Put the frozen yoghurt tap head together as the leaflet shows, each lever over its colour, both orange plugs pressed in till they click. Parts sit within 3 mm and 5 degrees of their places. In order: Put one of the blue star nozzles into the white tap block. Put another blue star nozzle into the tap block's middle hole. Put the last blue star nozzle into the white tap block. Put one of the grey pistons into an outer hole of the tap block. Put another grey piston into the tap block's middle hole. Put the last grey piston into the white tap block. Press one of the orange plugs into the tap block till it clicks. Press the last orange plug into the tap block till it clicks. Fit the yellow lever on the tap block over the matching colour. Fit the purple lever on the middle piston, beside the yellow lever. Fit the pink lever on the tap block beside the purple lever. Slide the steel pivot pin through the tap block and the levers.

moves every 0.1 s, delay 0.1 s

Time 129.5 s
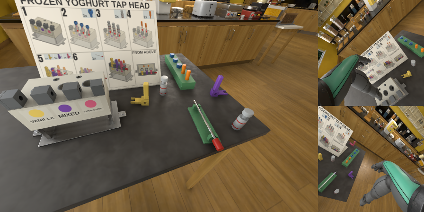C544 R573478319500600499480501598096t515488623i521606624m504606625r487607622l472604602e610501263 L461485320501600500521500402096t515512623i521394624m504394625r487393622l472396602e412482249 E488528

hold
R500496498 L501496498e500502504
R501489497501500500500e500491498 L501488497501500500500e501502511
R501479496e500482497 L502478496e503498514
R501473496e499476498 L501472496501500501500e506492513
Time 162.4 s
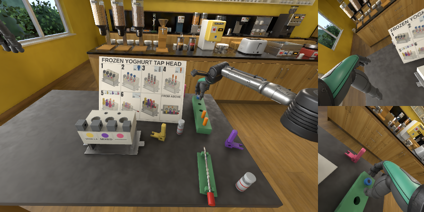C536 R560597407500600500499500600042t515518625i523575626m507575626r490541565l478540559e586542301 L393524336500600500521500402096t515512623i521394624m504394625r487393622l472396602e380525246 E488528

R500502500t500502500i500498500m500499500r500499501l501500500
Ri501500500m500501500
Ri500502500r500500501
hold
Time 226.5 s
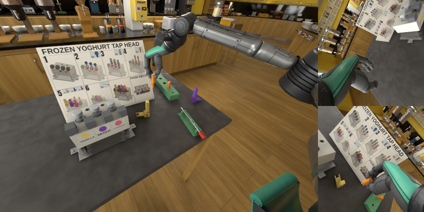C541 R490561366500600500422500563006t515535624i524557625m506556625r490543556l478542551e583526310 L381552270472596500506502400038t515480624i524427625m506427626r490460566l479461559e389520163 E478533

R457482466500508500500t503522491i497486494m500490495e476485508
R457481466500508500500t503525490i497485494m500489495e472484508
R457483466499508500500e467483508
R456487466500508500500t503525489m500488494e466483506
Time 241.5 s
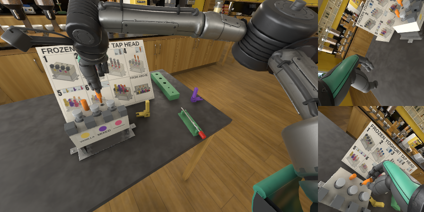C541 R450559333500600504447497584005t513536623i524557624m504556625r490543556l478542551e550512314 L381552270472596500506502400038t515480624i524427625m506427626r490460566l479461559e389520163 E478533

R500509500
R500513500
R501513500
R500512500
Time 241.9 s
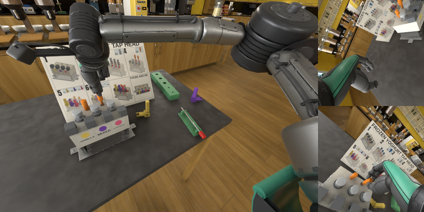C541 R450563333500600506447495584005t513536623i524557624m504556625r490543556l478541551e550513315 L381552270472596500506502400038t515480624i524427625m506427626r490460566l479461559e389520163 E478533

R500512499
R500513499
R500515500
R501515501
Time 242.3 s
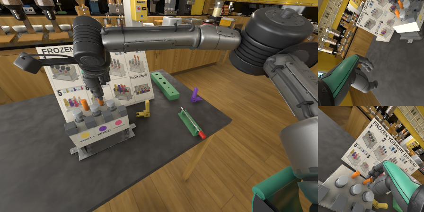C541 R450566333499600506447494584004t513537623i524556624m504556625r490543556l478542551e550515316 L381552270472596500506502400038t515480624i524427625m506427626r490460566l479461559e389520163 E478533

R501517500e499503501
R501517500t505523490
hold
hold
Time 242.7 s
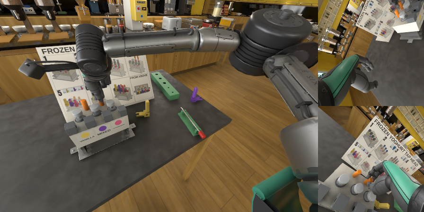C541 R450568333499600507447494584004t513537623i524556624m504556625r490543556l478542551e550515316 L381552270472596500506502400038t515480624i524427625m506427626r490460566l479461559e389520164 E478533

R500506501
R500503501
R500500500
R500498500
hold
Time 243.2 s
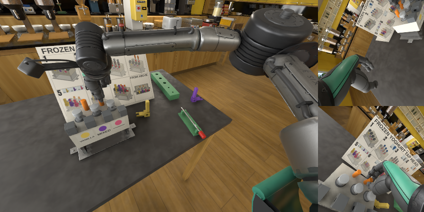C541 R450568332500600506446495584004t513537623i524557624m504556625r490543556l478542551e550515315 L382552270472596500506502400038t515480624i524427625m506427626r490460566l479461559e389520163 E478533

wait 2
Rt502512496i499494498m501494497
Rt500499500i500499500m500499500
Ri500501500m500501500
Rt500499500i500502500m500501500
R500499500t500499500i500502500m500502500
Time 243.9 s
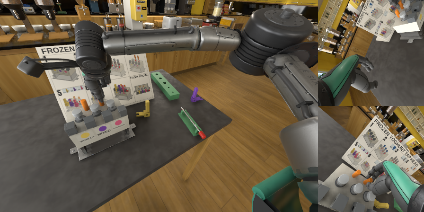C541 R450568332500600506447495584008t513534623i524558625m504558625r490543556l478542551e550515315 L381552270472596500506502400038t515480624i524427625m506427626r490460566l479461559e389520163 E478533

Rt500498500i500503500m500503500
Rt501491500i500510500m500511499r500500503l500500502
Rt501490501m501511500r500499504l500499503
Ri499507500m502508500r501497504l501498506
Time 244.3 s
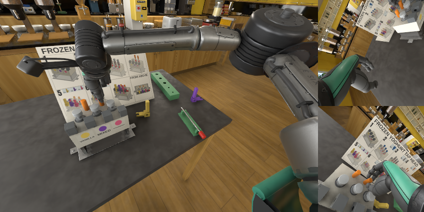C541 R450567333500600506447495584021t514529623i524565625m504565625r490542558l478541552e550515315 L381552270472596500506502400038t515480624i524427625m506427626r490460566l479461559e389520163 E478533

Rt501497501r500499505
Rr500499505l500500503
Rt501500500m501500500r500500504l500500502
Ri500501501l500500502
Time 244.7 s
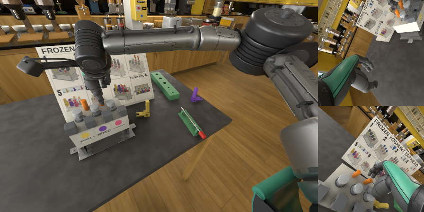C541 R450567333500600506447495584031t515524624i523569625m506570625r490540564l478540557e550515315 L381552270472596500506502400038t515480624i524427625m506427626r490460566l479461559e389520163 E478533

Rr500500502
Rr500500501
Rl501499501
R500496500
R500490500
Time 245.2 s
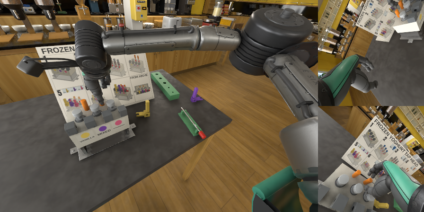C541 R450567333500600506447495584031t515524624i524570626m506570625r490540566l479539560e550515315 L381552270472596500506502400038t515480624i524427625m506427626r490460566l479461559e389520163 E478533

R500482499
R500476499
R500476499
R500480500
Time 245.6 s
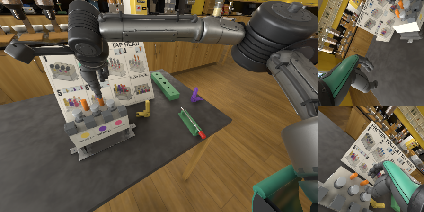C541 R450559332500600506447495584031t515524624i524570626m506570625r490540566l479539560e550512315 L381552270472596500506502400038t515480624i524427625m506427626r490460566l479461559e389520163 E478533

R500486500e498492497
hold
hold
hold
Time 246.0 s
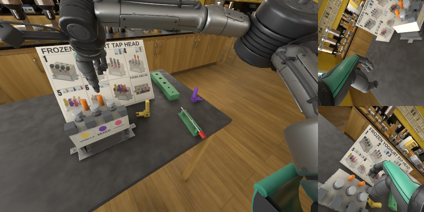C541 R450555332500600506447495584031t515524624i524570626m506570625r490540566l479539560e550510314 L381552270472596500506502400038t515480624i524427625m506427626r490460566l479461559e389520163 E478533

Rt500499500i500501500m500499500
Rt500491502i499510502m499492496
Rt500479502i496523502m499481479
Rt500470499i495530498m500475460
Rt500473497i494523496m500484459
Ri495512496m501496476
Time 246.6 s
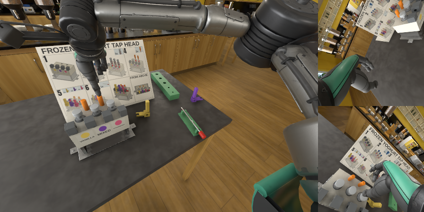C541 R450555332500600506447495584057t515499626i519597627m505545593r490540566l479539560e550510314 L381552270472596500506502400038t515480624i524427625m506427626r490460566l479461559e389520163 E478533

Rm501498491
Rm500500495
hold
hold
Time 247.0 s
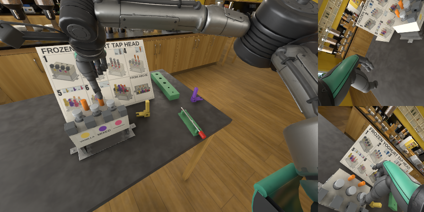C541 R450555332500600506447495584071t515488623i515604624m506543575r490540566l479539560e550510314 L381552270472596500506502400038t515480624i524427625m506427626r490460566l479461559e389520163 E478533

hold
hold
R504502502500497500500t500507502i500498501
R508504504500493500500t500513501i500492501
R514507507500488500500t500516501i500488501
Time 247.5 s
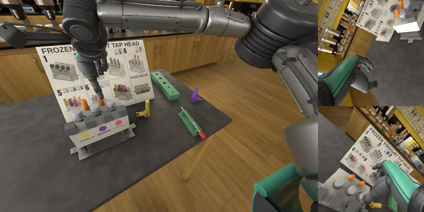C541 R451556333500600506443495582063t515494624i515601625m506544574r490540566l479539560e553511314 L382552270472596500506502400038t515480624i524427625m506427626r490460566l479461559e390520163 E478533

R517509509499484499500t500512500i500488500
R520511510499482499500t500511500i500488500
R520511510499482500500t500512500i500488500
R520511510499482500500t500504500i500496500
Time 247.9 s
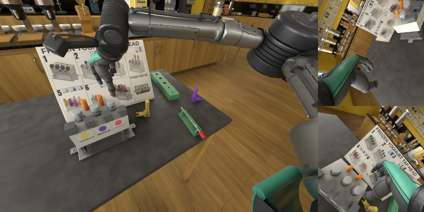C541 R459560337499600505425496566039t515510625i515584625m506544574r490540566l479539560e564517315 L381552270472596500506502400038t515480624i524427625m506427626r490460566l479461559e389520163 E478533

R519511509499482499500t501512499i501489499m501500498r500500498l500501498e525511497
R519511509499481499500t500502500i500496500m501500500r499500500l500501500
R519511510500481499500r500500501
R520511510499482500500r500500501l500500501
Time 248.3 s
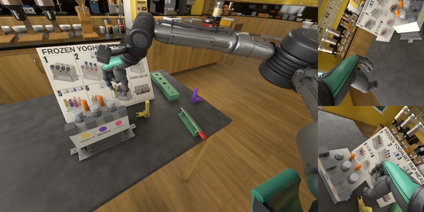C541 R466565341500600504410498544030t515516624i516578625m507544574r490540566l479540559e573523314 L381552271472596500506502400038t515480624i524427625m506427626r490460566l479461559e389520163 E478533

R520511510499482500500t500499500
R520511510499482500500
R519511510500481499500
R519510510500481499500
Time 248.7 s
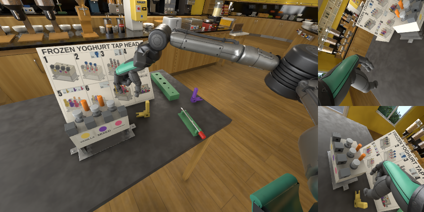C541 R474570345499600502402498520031t515515624i515578625m507544574r490540566l479539560e578529313 L381552270472596500506502400038t515480624i524427625m506427626r490460566l479461559e389520163 E478533

R519511510499481499500
R520511510499481499500
R520511510499482499500
R519510510500482499500e500506500
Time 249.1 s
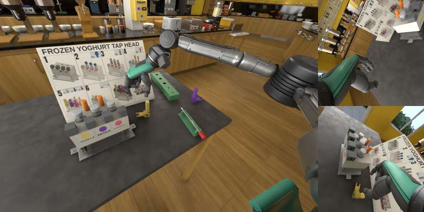C541 R482574349499600501400500494031t515515624i515578625m507544574r490540566l479539560e580533312 L381552270472596500506502400038t515480624i524427625m506427626r490460566l479461559e389520163 E478533

R518510509500483500500e497504502
R514508507500486500500
R510506505499490499500
R505502502
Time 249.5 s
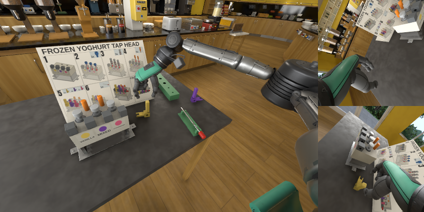C541 R488578352500600500403500474031t515515624i515578625m507544574r490540566l479539560e579535313 L381552270472596500506502400038t515480624i524427625m506427626r490460566l479461559e389520163 E478533

hold
R500500500
hold
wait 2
R501511500t500505500i500495500
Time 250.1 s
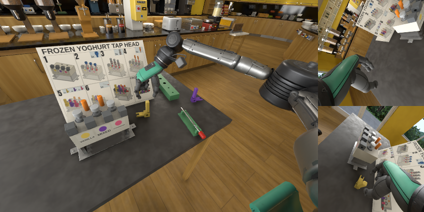C541 R489578352500600500404500473031t515515624i515578625m507544574r490540566l479539560e579535313 L381552270472596500506502400038t515480624i524427625m506427626r490460566l479461559e389520163 E478533

R503522501501501500500
R503525501t500505500i500495500
R501518501500501500500t500504500i500495500
R500511500t500504500i500495500
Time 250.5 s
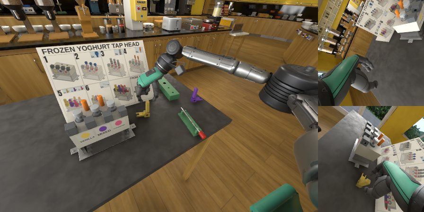C541 R489586353500600500403500474023t515520624i515573625m507544574r490540566l479539560e580538313 L381552270472596500506502400038t515480624i524427625m506427626r490460566l479461559e389520163 E478533

R500506500t500504500i500495500
R500503499t500504500i500495500
R500501500t500505500i500495500
Rt500505500i500495500
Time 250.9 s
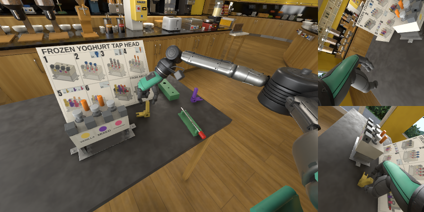C541 R489588353500600500403500474015t515525625i516566626m507544574r490540566l479539560e580539313 L381552270472596500506502400038t515480624i524427625m506427626r490460566l479461559e389520163 E478533

Rt500505500i500495500
Rt500505500i500495500
Rt499505500i500494500
Rt500505500i501494500
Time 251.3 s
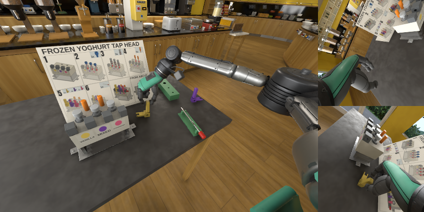C541 R489588353500600500403500474006t515531625i516561626m507544574r490540566l479539560e580539313 L381552270472596500506502400038t515480624i524427625m506427626r490460566l479461559e389520163 E478533

Rt500502499i501497499
Rt501506498i501494498m500500499r500500499l500500499
Rt501511497i501490496m500500497r500500497l500500497
Rt501512496i501489496l501500497
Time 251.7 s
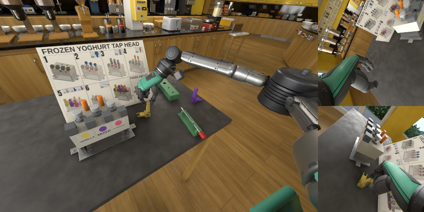C541 R489588353500600500403500474005t515532624i516559626m507544574r490540566l478539559e580539313 L381552270472596500506502400038t515480624i524427625m506427626r490460566l479461559e389520163 E478533

Rt501513497i502488496m500500497r500500497
R500498499m500500497r500500497l501501498
R500496499m500500497l501500498
R500488499t501512496m500500497r500500497l500500498
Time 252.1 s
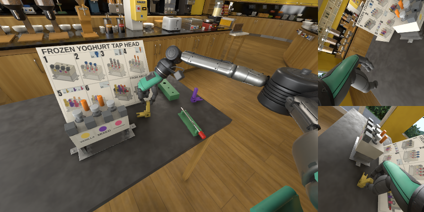C541 R489588353500600500403500474003t515533625i516559626m507544569r490540562l479540556e580539313 L381552270472596500506502400038t515480624i524427625m506427626r490460566l479461559e389520163 E478533

R500478498m500500497r500500497l500500498
R499467493500503500500e505486498
R498461487500507500500m500500497r500501497l500501498e510482495
R497456477500513500500e515480492
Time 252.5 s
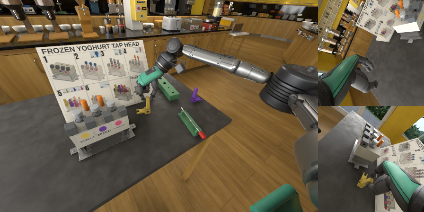C541 R489578351500600500403500477003t515533624i516559626m507544566r490540559l479540553e582534312 L381552270472596500506502400038t515480624i524427625m506427626r490460566l479461559e389520163 E478533

R496453469500518500500m500500497l500501498
R495452465500520500500
R494453464500520501500m500501498r500501499l500501499
R493456464499520501500
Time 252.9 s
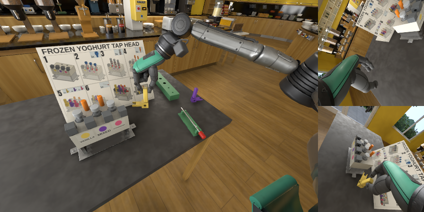C541 R487559339500600501400500501004t515533624i516559626m507545563r490541557l478541551e588526308 L381552270472596500506502400038t515480624i524427625m506427626r490460566l479461559e389520163 E478533

R492460463499520500500e503477493
R489465461499520500500r499502499
R486470458499520500500
R482478455499520500500
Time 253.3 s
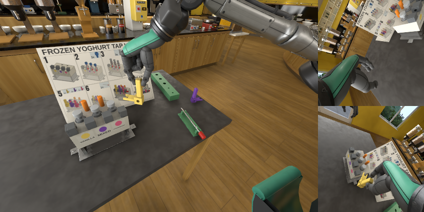C541 R483544324500600500404500529004t515533624i516559626m507545562r490542556l478542551e587518306 L381553271472596500506502400038t515480624i524427625m506427626r490460566l479461559e389520163 E478533

R478484452499521500500
R474493452499521500500e470466501
R471502454500520500500
R469512460500520500500
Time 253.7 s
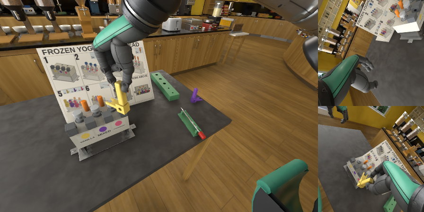C541 R474538304501600500417500555004t515533624i516559626m507545562r490543556l478542551e576505306 L381552271472596500506502400038t515480624i524427625m506427626r490460566l479461559e389520163 E478533

R468519467499520501500
R467527476499520501500
R469531484500519501500
R475529491500516500500e455490496
